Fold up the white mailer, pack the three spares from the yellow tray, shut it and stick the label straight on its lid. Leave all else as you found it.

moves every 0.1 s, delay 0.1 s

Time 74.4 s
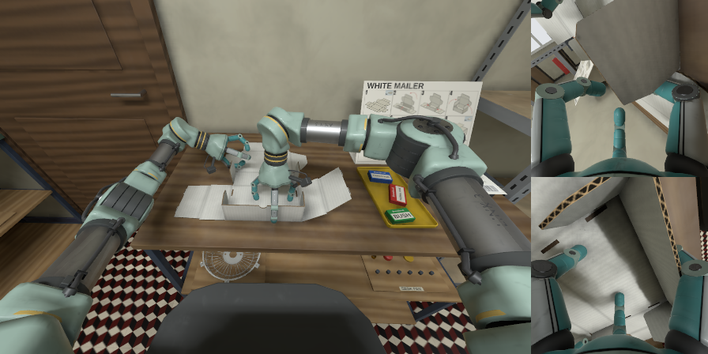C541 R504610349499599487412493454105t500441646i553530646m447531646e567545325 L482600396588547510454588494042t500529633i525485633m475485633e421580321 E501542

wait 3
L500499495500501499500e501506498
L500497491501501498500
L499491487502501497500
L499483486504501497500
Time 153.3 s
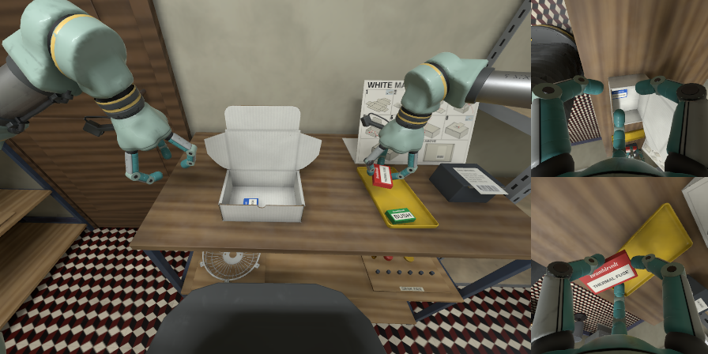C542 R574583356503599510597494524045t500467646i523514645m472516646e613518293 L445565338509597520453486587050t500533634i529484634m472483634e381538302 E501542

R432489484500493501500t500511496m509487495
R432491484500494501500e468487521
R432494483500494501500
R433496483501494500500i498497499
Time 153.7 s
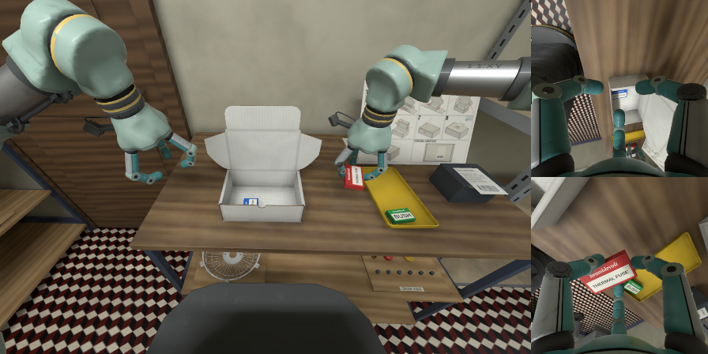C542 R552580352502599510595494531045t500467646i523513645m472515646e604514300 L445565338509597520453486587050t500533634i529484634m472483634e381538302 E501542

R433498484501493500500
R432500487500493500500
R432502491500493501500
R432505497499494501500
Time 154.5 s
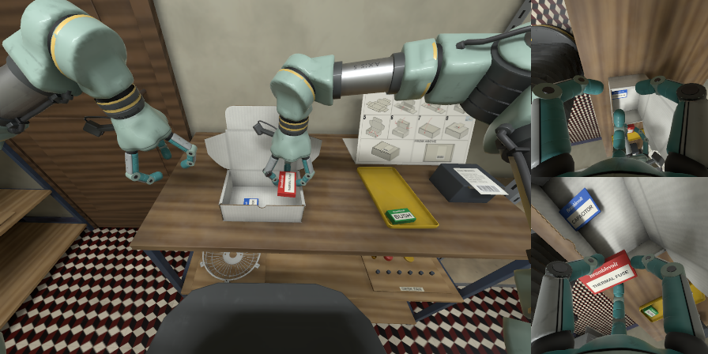C542 R508585350501600510589494546045t500467646i523513645m472515646e571514316 L445565338509597520453486587050t500533634i529484634m472483634e381538302 E501542

R480509505
R494502501501499501500
hold
hold
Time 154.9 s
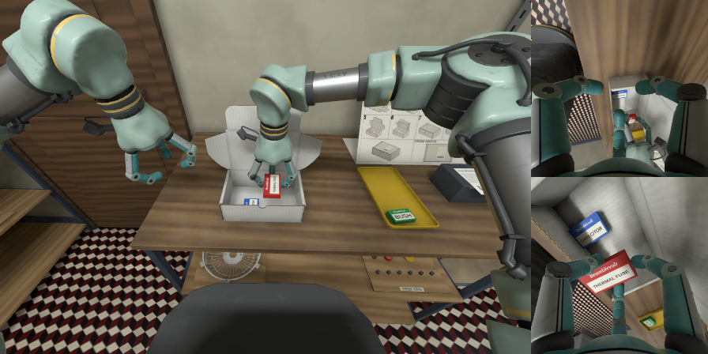C542 R503587352501600510587495549045t500467646i524513645m472515646e566516318 L446565337509597520453486587050t500533634i529484634m472483634e381538302 E501542

R501499499
hold
hold
R503499499
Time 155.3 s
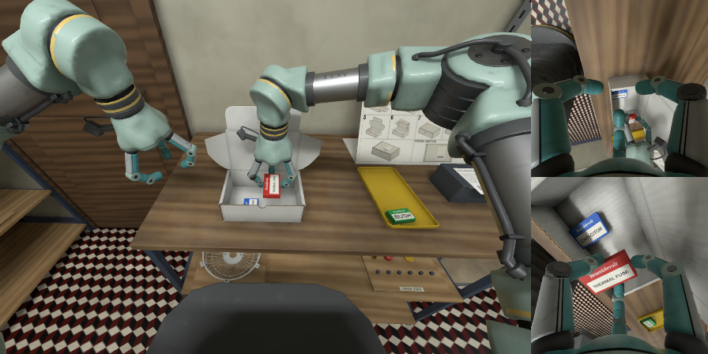C542 R503587352500599510587495549045t500467646i524513645m472515646e566516318 L445565337510597520453486587050t500533634i529484634m472483634e381538302 E501542

hold
hold
hold
hold
R501519498
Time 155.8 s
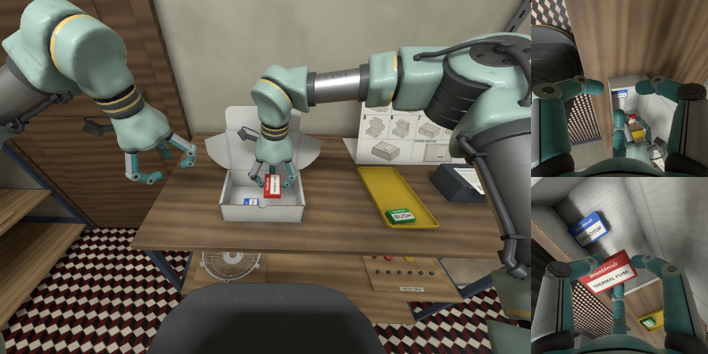C542 R503587352500599510587495549045t500467646i524513645m472515646e566516318 L445565337510597520453486587050t500533634i529484634m472483634e381538302 E501542

R501538498
R501551498
R501549499
R500539499
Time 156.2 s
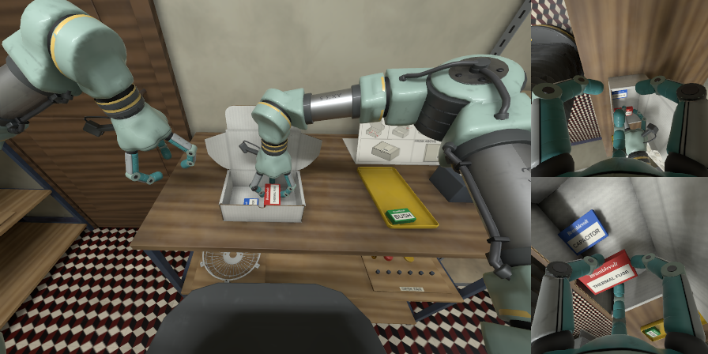C542 R503599352501599510587495549045t500467646i524513645m472515646e566522320 L445565338510597520453486587050t500533634i529484634m472483634e381538302 E501542

R501529499
R501519498
R501511498i499497500
hold
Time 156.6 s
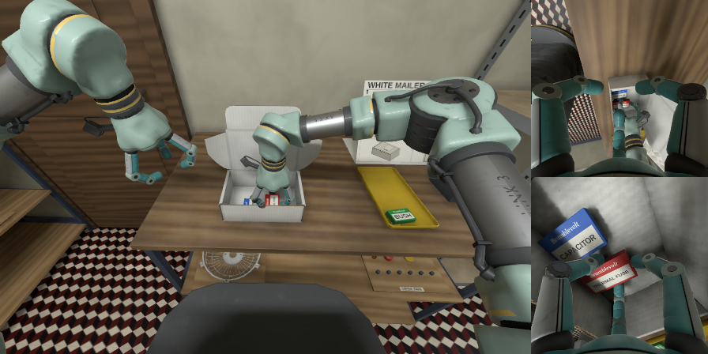C542 R503610352501599510587495549045t500467646i524513645m472515646e566530322 L445565337510597520453486587050t500533634i529484634m472483634e381538302 E501542

R501501499
hold
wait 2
R501498499t500506498i499499499m505494498
R501495499t500499500i499500500m501500500
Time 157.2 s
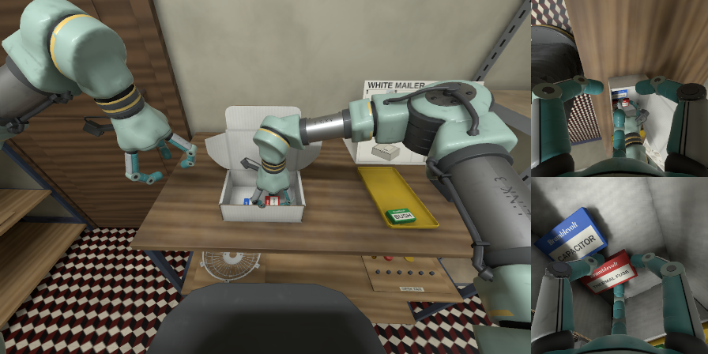C542 R503610352500599510587495549046t500467646i525512646m472515646e566530322 L445565337510597520453486587050t500533634i529484634m472483634e381538302 E501542

R500488499t500499500i501501500m499501500
R500478499t500498500i503502500m497501500
R500463499t500497500i504502500m496501500
R501451499t500495500i508505500m495502500
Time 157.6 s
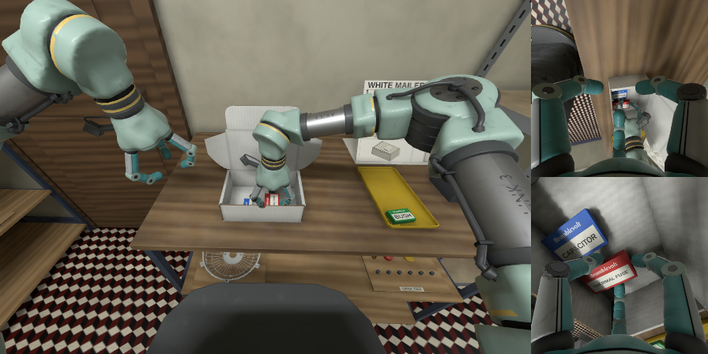C542 R503605352500599510587495549052t500464646i527514646m470517646e566527321 L445565337510597520453486587050t500533634i529484634m472483634e381538302 E501542

R501445499
R503446498500501500500t500499500i505504500
R510455494499508501500i502503501m499501501
R520467490499516502500
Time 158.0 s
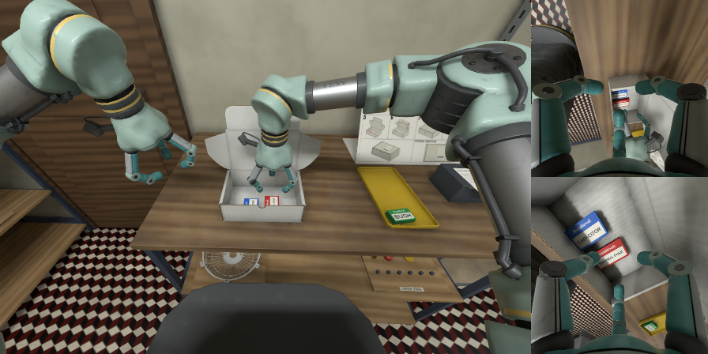C542 R503589352500599510588495548062t500461646i534518646m466519646e567518319 L445565337510597520453486587050t500533634i529484634m472483634e381538302 E501542

R536480485499521503500
R550489481499524503500
R561496480499524503500
R567499482499525503500
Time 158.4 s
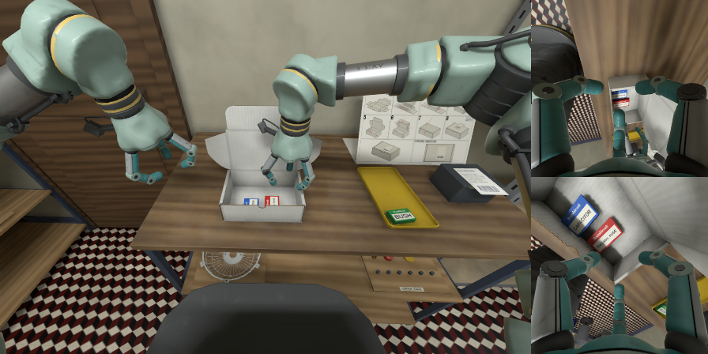C542 R518583346499600509597498523062t500461646i534520647m466519647e582513312 L446565337510597520453486587050t500533634i529484634m472483634e382538302 E501542

R569500487498524502500
R569499492498525502500
R568499495497524502500
R567500496497525501500
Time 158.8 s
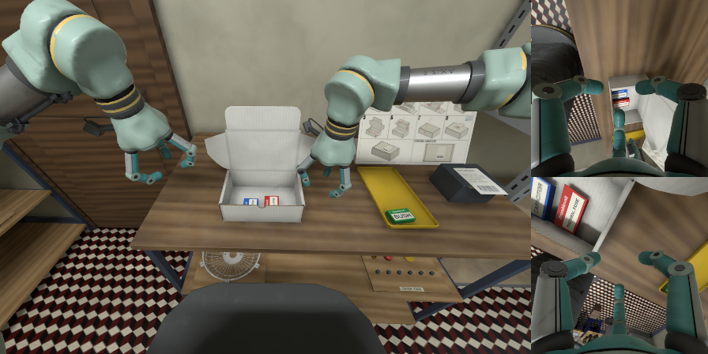C542 R537583344499600508600501498062t500461646i534520647m466519647e597515305 L445565338510597520453486587050t500533634i529484634m472483634e381538302 E501542

R567501496497525501500
R567501495497525501500
R567502495498524501500
R567503494498524500500
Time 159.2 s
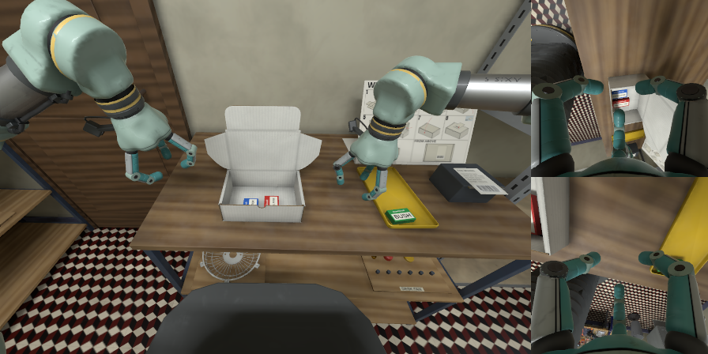C542 R562583342499600505594503467062t500461646i534520647m466519647e615519292 L445565338510597520453486587050t500533634i529484634m472483634e381538302 E501542

R566504493498524500500
R565505493498525500500
R562508494497525500500
R556512495497525500500e518511478
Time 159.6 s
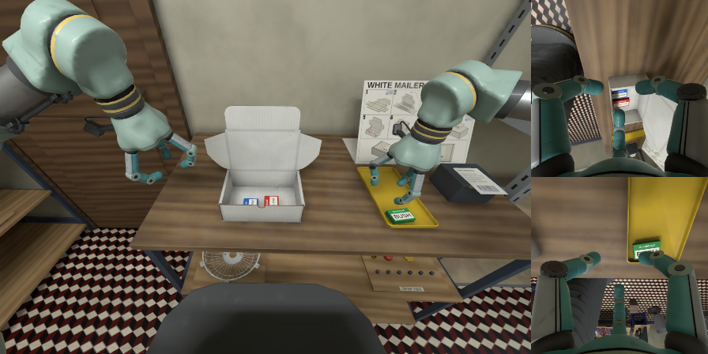C542 R581585340499600503583503445062t500461646i534520647m466519647e623523284 L445565338510597520453486587050t500533634i529484634m472483634e381538302 E501542

R546522496497525499500
R534529497498523499500
R520525498499516499500
R509513499500509499500
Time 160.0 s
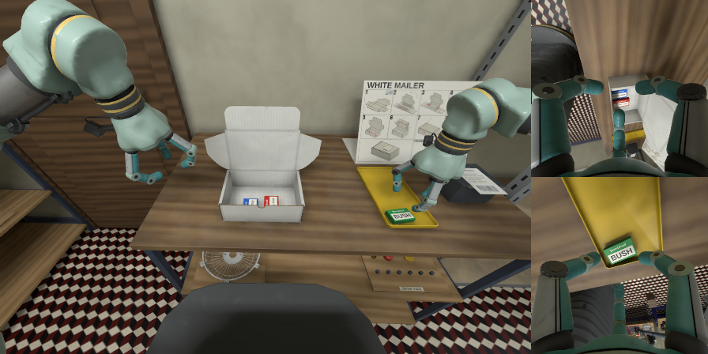C542 R597594339499600500563500423062t500461646i534520647m466519647e629529277 L445565338509597520453486587050t500533634i529484634m472483634e381538302 E501542

hold
hold
R499499498500500500500
hold
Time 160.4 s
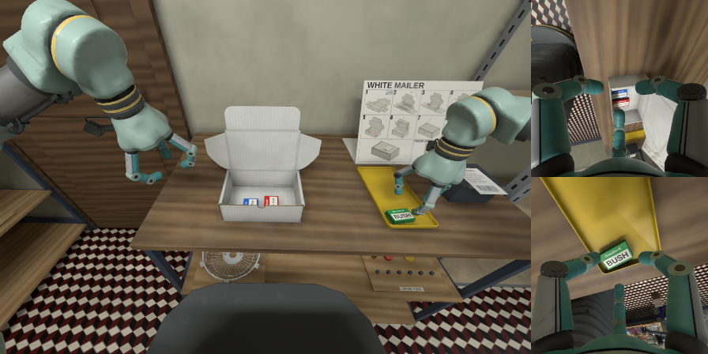C542 R598595339500600500561500421062t500461646i534520647m466519647e630529277 L445565338509597520453486587050t500533634i529484634m472483634e381538302 E501542

hold
hold
R498498499
hold
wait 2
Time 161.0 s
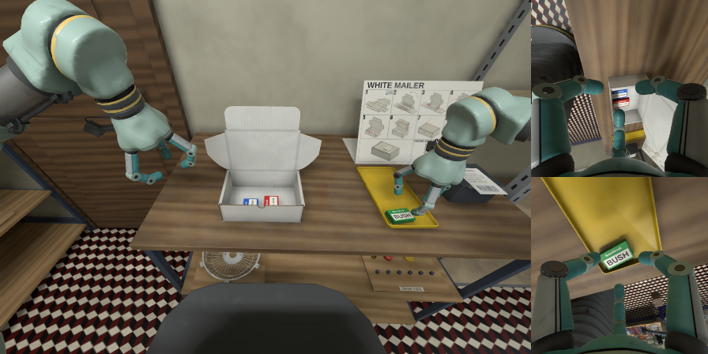C542 R597595339500600500561500421062t500461646i534520647m466519647e630530277 L445565338509597520453486587050t500533634i529484634m472483634e381538302 E501542

hold
R499512498i498499499m502499499
R499524497t500504499i493496498m507496498
R499531497t500500501i498499500m502499500
R500528498t500505500i494497499m506497499
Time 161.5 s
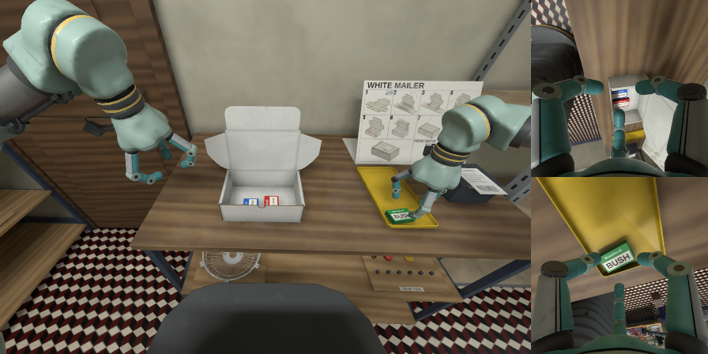C542 R597601339500600500561500421055t500463646i530517646m470517646e630532277 L445565338509597520453486587050t500533634i529484634m472483634e381538302 E501542

R500521499t500501501i501501501m499501501
R499513500t500503499i496498499m504498499
R499507501t500499500i502501501m498501501
R498505503
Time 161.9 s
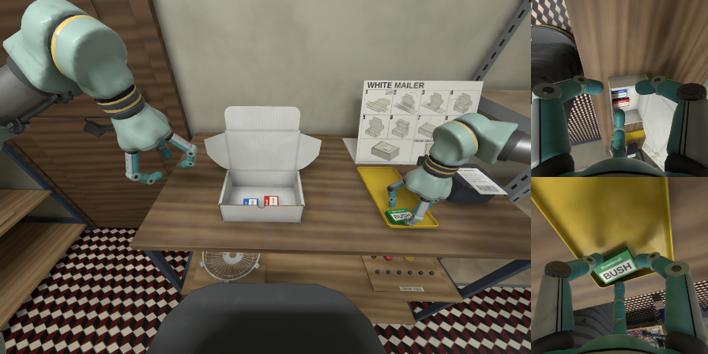C542 R597607339500600500561500421051t500465646i528517646m472516646e630535278 L445565338509597520453486587050t500533634i529484634m472483634e381538302 E501542

R499503505
R498503506
R499502506
R499502506
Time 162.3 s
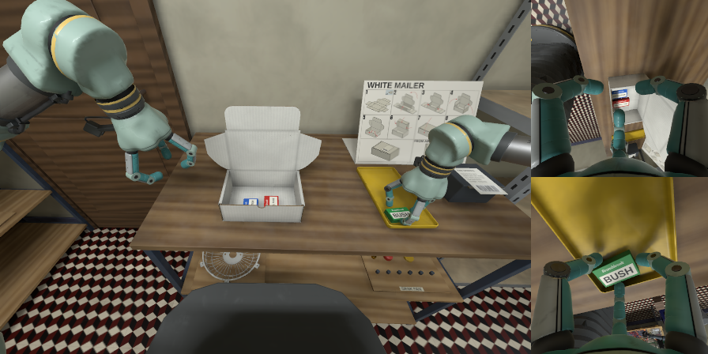C542 R597609341500600500561500421055t500464646i530518647m469518647e629536280 L445565338509597520453486587050t500533634i529484634m472483634e381538302 E501542

R499502505
R499502504
hold
hold
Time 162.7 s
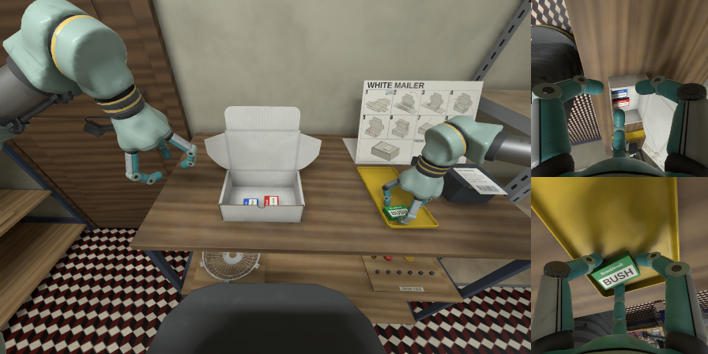C542 R597610343500600500561500421055t500464646i530518647m469518647e628536281 L445565338509597520453486587050t500533634i529484634m472483634e381538302 E501542

hold
hold
Rt500508500i493496500m508496500
Rt500511500i490494500m510494500
Rt500511500
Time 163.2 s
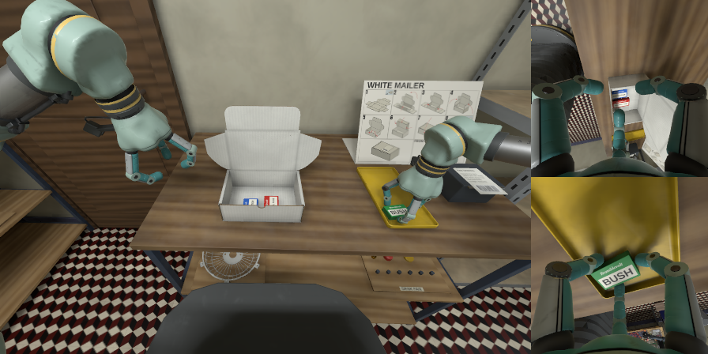C542 R597610343500600500561500421045t500470647i526515647m474516647e628536281 L445565338509597520453486587050t500533634i529484634m472483634e381538302 E501542

Rt500501499i497498498m504498498
Rt500505497i491495495m509494495
Rt500509495i487492493m514492493
Ri488493495m512492494
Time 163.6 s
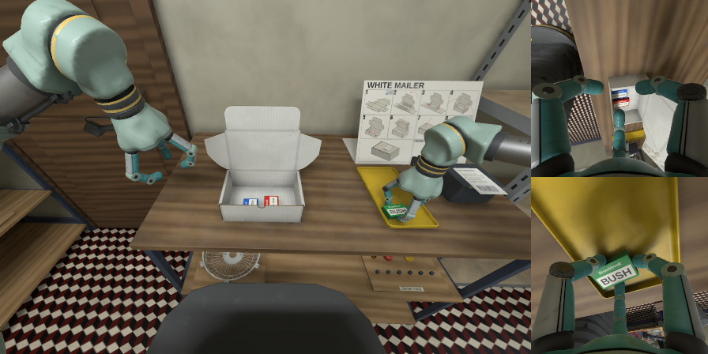C542 R597610343500600500561500421042t500470646i524514646m475515646e628536281 L445565338509597520453486587050t500533634i529484634m472483634e381538302 E501542

R499498499i490494496m511492495
Ri493497498
Rm509490496
hold
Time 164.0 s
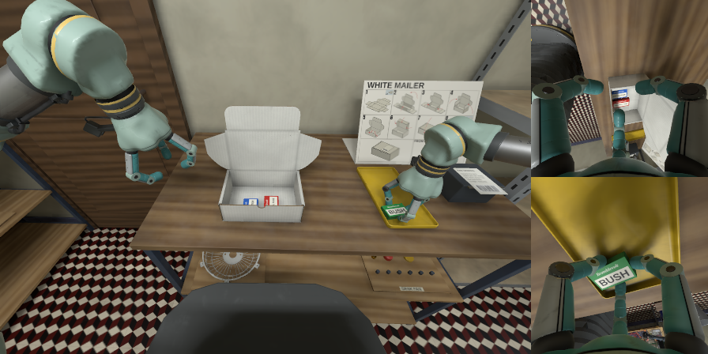C542 R597610343500600500561500421040t500470646i522512645m476516646e628536281 L445565338509597520453486587050t500533634i529484634m472483634e381538302 E501542

hold
R500492499
R500485499
R499474499i494497498m509489495
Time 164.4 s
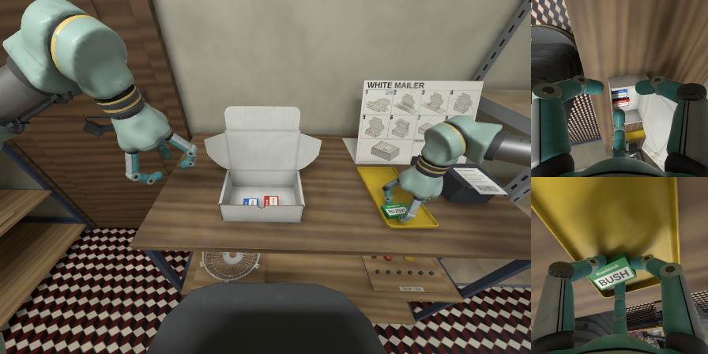C542 R597609343500600500561500421040t500470646i522513645m476515646e628535281 L445565338509597520453486587050t500533634i529484634m472483634e381538302 E501542

R498465499500498500500
R491455499500492500500
R481451498500485500500
R465457497501479500500
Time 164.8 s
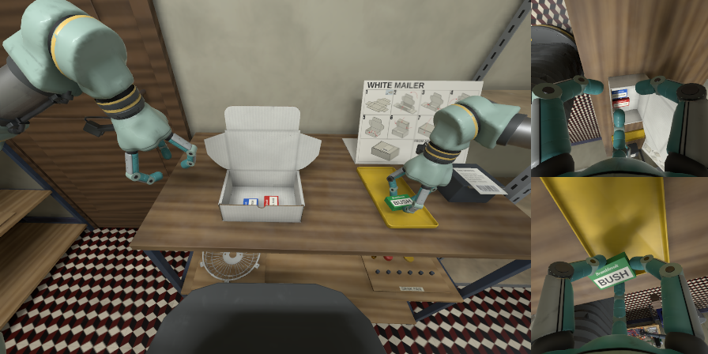C542 R594596343500600500567500425040t500470646i521512645m475514646e627529281 L445565338509597520453486587050t500533634i529484634m472483634e381538302 E501542

R451467496501476500500
R439477496501475500500t500510497i495497498m509489495e476480524
R433484497501475500500e471481529
R430487498501475500500
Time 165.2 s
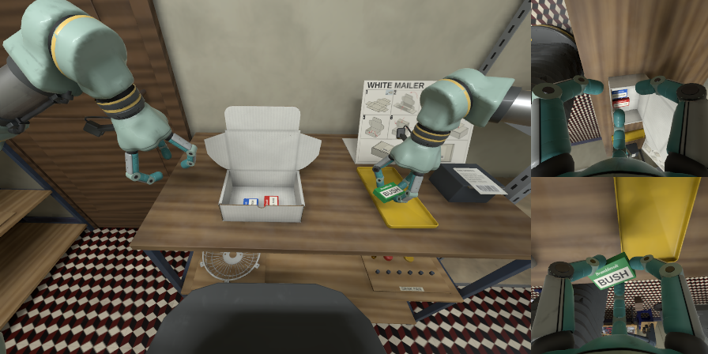C542 R577587342500600501585501447040t500470646i521512645m475514646e621522287 L445565338509597520453486587050t500533634i529484634m472483634e381538302 E501542

R430487497501476500500
R431489497501476500500i496497499m509488495
R432490497501476500500
R432494496501475500500
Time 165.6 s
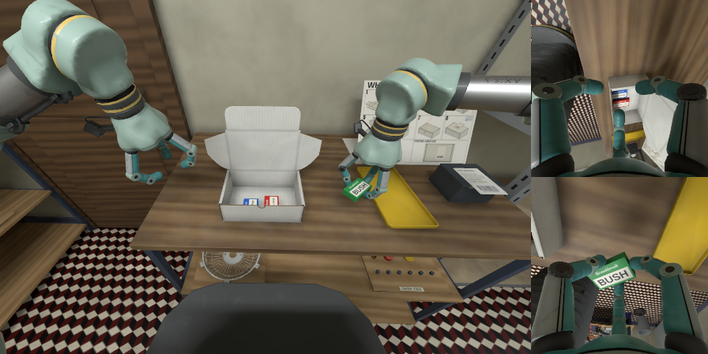C542 R554584342500600502596501472040t500469646i521512645m475513646e609517297 L445565338509597520453486587050t500533634i529484634m472483634e381538302 E501542

R432497496501475501500
R433501496501475501500
R433503498501476500500i498497499
R434503503500476500500
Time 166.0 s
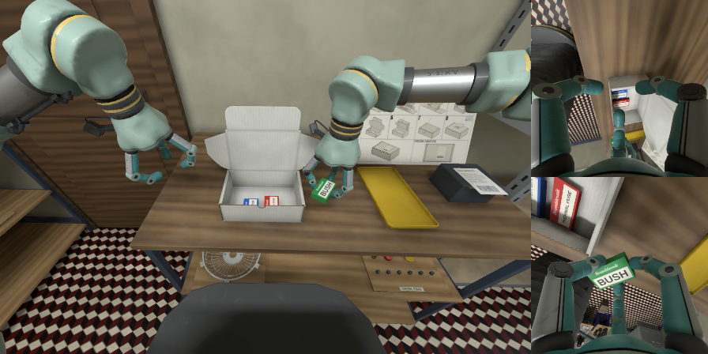C542 R531584341499600503600501501040t500469646i521512645m475513646e594515307 L445565338509597520453486587050t500533634i529484634m472483634e381538302 E501542

R436502509499476500500
R440501516498475500500
R446501520498475499500
R457505520498475499500
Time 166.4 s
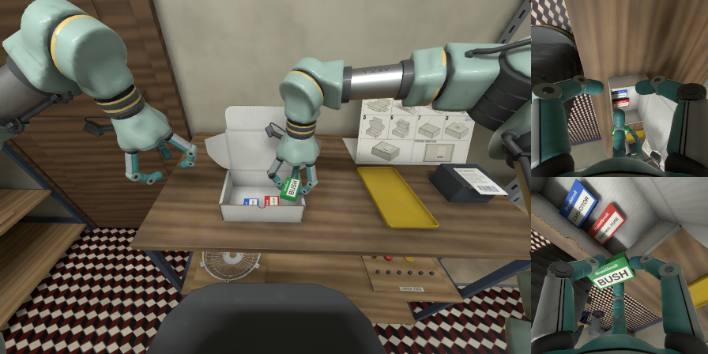C542 R511585346500600501596500529040t500469646i521512645m475513646e574516316 L445565337509597520453486587050t500533634i529484634m472483634e381538302 E501542

R469509517499477500500
R483508510500483500500
R493504504
Ri499498499m510489495
